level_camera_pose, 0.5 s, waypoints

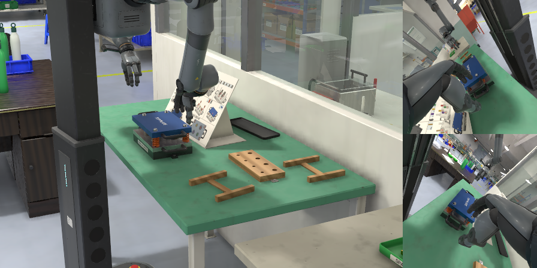R -63 620 1983, -8 97 22, -41 -23 88, 62, tips 17 8 124, 27 86 125, 6 87 125, -13 40 67. L -299 618 2429, 10 98 -16, -41 19 89, 62, tips 17 -7 124, 27 -86 125, 6 -86 125, -13 -40 66. Base. Camera 828, 0 33 94, 100 1 0
R484655746492597522459477588062t500500500i500500500m500500500r500500500 L425654857510598484459519589062t500500500i500500500m500500500r500500500 B500500500

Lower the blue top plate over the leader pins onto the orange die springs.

done
